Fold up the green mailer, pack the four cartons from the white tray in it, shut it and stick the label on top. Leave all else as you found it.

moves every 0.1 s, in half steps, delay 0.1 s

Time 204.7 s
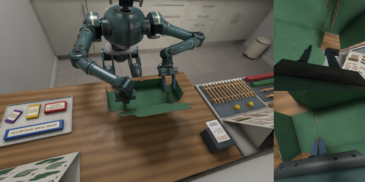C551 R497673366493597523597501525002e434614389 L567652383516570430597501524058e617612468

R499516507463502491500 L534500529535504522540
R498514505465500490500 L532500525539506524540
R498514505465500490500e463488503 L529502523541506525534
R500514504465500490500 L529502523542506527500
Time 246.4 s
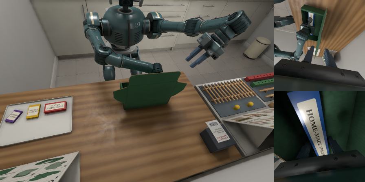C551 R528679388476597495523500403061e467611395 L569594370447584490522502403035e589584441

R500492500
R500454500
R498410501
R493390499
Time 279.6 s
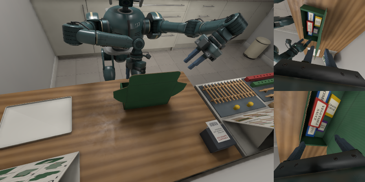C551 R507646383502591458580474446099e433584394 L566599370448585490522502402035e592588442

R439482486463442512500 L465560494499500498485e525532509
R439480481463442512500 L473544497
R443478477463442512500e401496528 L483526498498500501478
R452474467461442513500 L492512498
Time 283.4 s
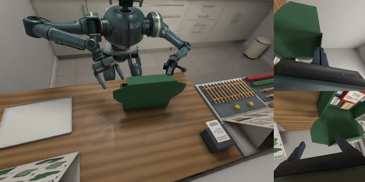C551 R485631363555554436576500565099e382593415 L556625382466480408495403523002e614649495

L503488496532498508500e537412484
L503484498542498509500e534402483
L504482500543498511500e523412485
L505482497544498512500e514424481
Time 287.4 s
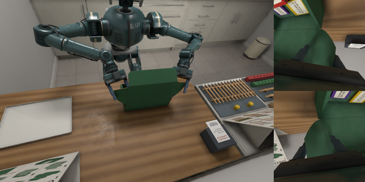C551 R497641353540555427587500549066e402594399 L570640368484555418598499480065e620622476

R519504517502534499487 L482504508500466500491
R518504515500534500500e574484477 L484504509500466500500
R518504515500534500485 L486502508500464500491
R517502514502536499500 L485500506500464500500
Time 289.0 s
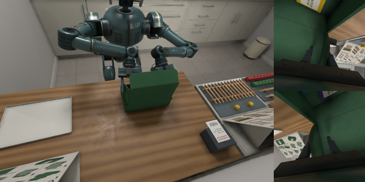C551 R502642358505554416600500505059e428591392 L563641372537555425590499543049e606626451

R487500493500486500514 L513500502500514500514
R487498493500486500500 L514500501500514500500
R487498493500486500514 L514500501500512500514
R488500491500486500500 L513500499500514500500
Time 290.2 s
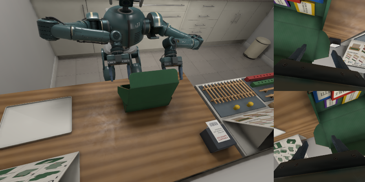C551 R488630369519575436598486512079e403587401 L566632385517561422598499520084e617618468

R436480483569530464500 L539480524510562485500
R446482477566528466500 L549484514506574483500e529478614
R456486470562524468500 L545486511506572483500e517478589
R473494465560524471500 L544486510505568484500e508488555
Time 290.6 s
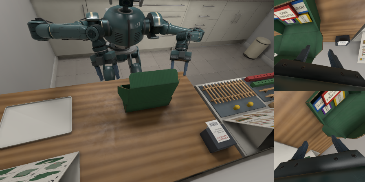C551 R477626365531591472590463479079e391593406 L574628389487565425595487472061e623614489

R503502460560524471500 L546488509505568484500
R528508455557524471500 L544486505506570483500
R541512450553522473500 L542490493506576483500
R548514446548520475500 L537496477507584480500
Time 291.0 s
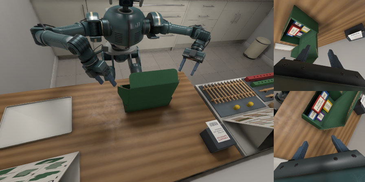C551 R480627355548587504575461447079e398597400 L584625389460571443566479428061e623614489

R536510462531514485500 L524508461506586478500
R515504485510506494500 L508514449506586478500e460486367
Re498502501 L495518441507576480500e443470365
Re497494502 L490520437506560483500e430466374
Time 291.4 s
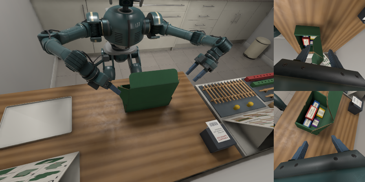C551 R485628350555583512569463438079e404599397 L587627379445580476510478403061e614611462

R499502498 L493516458503536489500
L497508483
hold
hold
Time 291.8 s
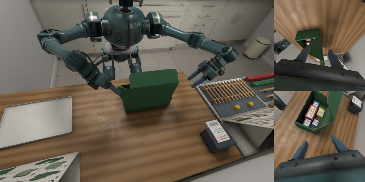C551 R485628350555583512569463438079e404599397 L586629374445583486493479402061e608609452

R519504489503496501500 L491506491503496498500
R540506482505494502500 L478508485506492499500
R549506493 L463508486
R543504511 L451504495502498499500
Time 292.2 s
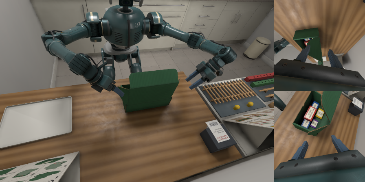C551 R492629348554583516571465439079e412599394 L582631372446583487496482402061e606609450

R538500522 L444498502
R537500525 L443498504
R537498525 L445500501
R537498525 L446500498500500500495e496496497
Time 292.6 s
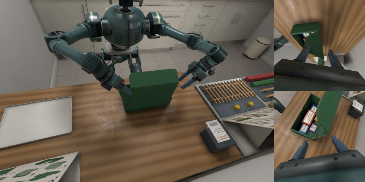C551 R500629353554583515571465439079e414598393 L570630372447584487496482402061e606611450

R539500521 L449502503496500500500e504502507
R538502520500500500493e519494496 L456506511493500499500
R534504524496500497500e504490500 L473506508495500498500
R524506530491500496492 L489502504496500500500
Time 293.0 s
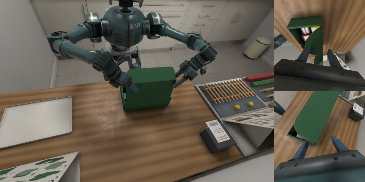C551 R507630358554583514571464440073e417597393 L561631373448584484496479402057e607611451

R508512530488500495500 L495508512493500499500
R498516529485500494500 L496514521486500496500
R493518529483502494500 L493518524482500496500
R492520527481502495497 L493520524482500496500
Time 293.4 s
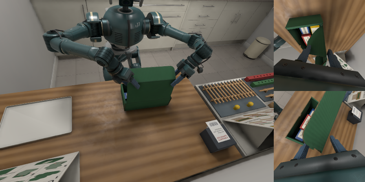C551 R507633364556582505570456444071e410597395 L560634377449583476495470405057e611613457

R492522523481500495500 L495522524482500496500
R493522520484500495500 L494524522484500495497
R496514514491500496500 L496516514
R500504504 L498510505499500498500
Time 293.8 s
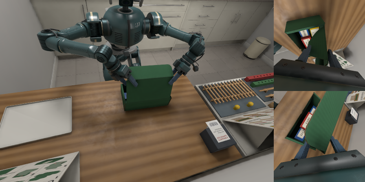C551 R506637369559581496568447449068e403599397 L559637381452581466495459409055e616616465

R502500499500500500500
hold
hold
hold
R493508513495504498500 L497514511494506497500
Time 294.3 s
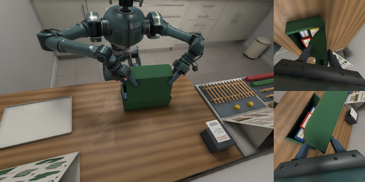C551 R506637369559581496568447449068e404599397 L559637381452581466495459409055e616616465

R488518527487508498496 L497526520486508496497
R487528530481506495500 L498534524481506495500
R489534525476502493493 L501536522480502493500
R487540518474500494500 L504540519478502494500
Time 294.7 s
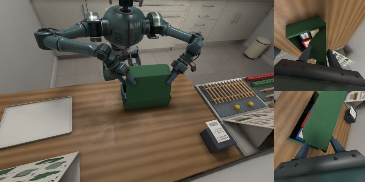C551 R504641373561578485565440453068e397600401 L558642385453577458491448415053e619620473

R480536513476500495480 L506538515478500494500
R453510499485500497500e450506533 L506526510486500496500
R427478488
R431444500501502502500
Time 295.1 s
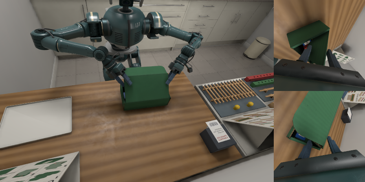C551 R497645375563573474563432462048e387602407 L559647388455573449489438422053e621622480

R453424522504506503500
R472418536510520510500
R488422541516536516500
R519436542518542520500e560418476
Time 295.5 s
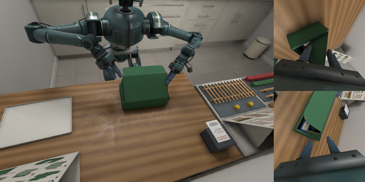C551 R487629380557577471561437453048e384595411 L559647388455573449489438422052e621622480

R546454541521544521500e591408465
R570478534521544521500e621410462
R583496529520544519500 L500502500500500500497
R588504526520544519500
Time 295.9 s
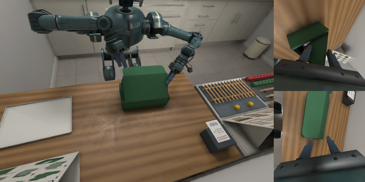C551 R498621387534588467550454427048e408576404 L559647388455573449489438422053e621622480

R589506524520544519500
R589506524520544519500
R582506523517540518500
R553504516510526510500
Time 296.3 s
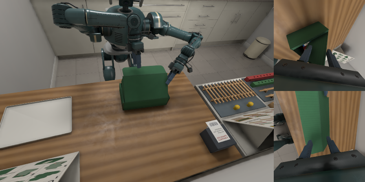C551 R517622392511596473527471408048e439569403 L559647388455573449489438422050e621622480

hold
hold
hold
R496518497500500500485
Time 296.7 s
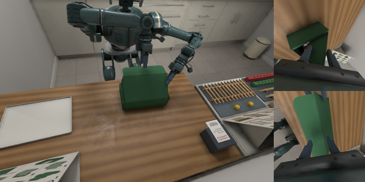C551 R521623393506597475521474406048e443569403 L559648388455573449489438422050e621622480

R494536497
R491546496e493510492
R492542498 L503502501502498499475
R495528498500500500503 L527500503505492502500
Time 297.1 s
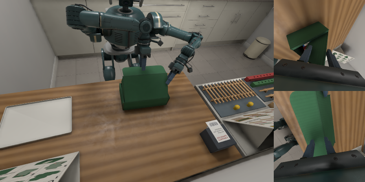C551 R519630393506597475521474406033e441571401 L559647388455573449489438422050e621622480

R498514497500500500505 L551498508512480505460
R501508497 L553496509524456510464
R501508497 L541498504536436515500
R501508497 L530498500541428516500
